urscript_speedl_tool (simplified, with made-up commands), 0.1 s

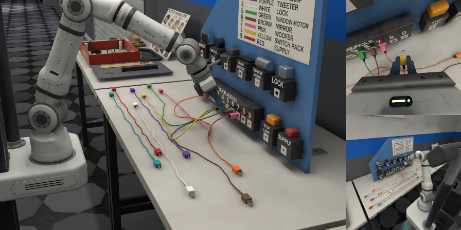R 160 482 1398, 52 86 2, 5 0 -100, 17. Base. Camera 604, 0 34 94, 100 1 0

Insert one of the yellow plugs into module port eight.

speedl(in_tool([0.009, -0.044, 0.129, 0.25, -0.02, -0.48]), a=5)
rq_move(255)
set_base([0.000, 0.000, 0.00])
